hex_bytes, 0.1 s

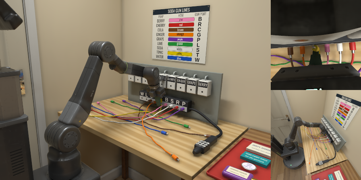R 153 432 1375, 24 94 25, 73 0 -69, 0. Base. Camera 501, 0 24 97, 100 -1 0

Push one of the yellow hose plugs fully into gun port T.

7BD82383680578A800D16800800800
